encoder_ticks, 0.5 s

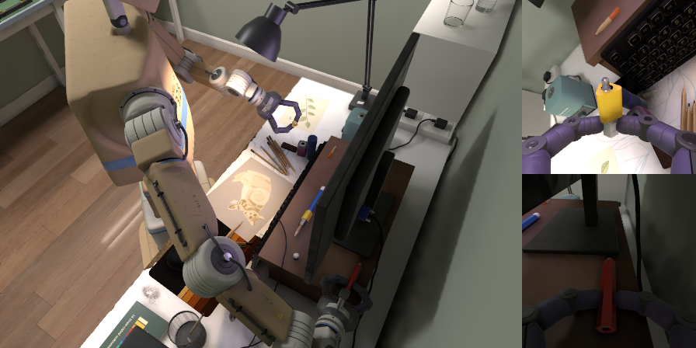R joints 14 75 -45 42 -13 73 139, 372 -599 152, 71 59 -40, 64 -77 0, 11, tips 0 -15 130, 0 12 130. L joints 27 5 -60 101 7 -62 67, 452 -54 151, 68 -44 -59, -73 -29 -62, 9, tips 0 14 130, 0 -12 131. Torso joints 520. Base. Camera 78 -846 1020, 18 58 -79, 94 -33 -3
2211,2899,1539,2524,1898,2874,3624,11,0,-15,130,0,12,130,2353,2108,1364,3196,2123,1342,2816,9,0,14,130,0,-12,131,520,0,0,2048

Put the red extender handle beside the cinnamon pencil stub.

1907,2848,1954,2592,1833,2810,3590,0,0,-12,128,0,7,127,2352,2108,1365,3196,2122,1342,2816,0,0,-7,115,0,22,97,520,0,0,2048
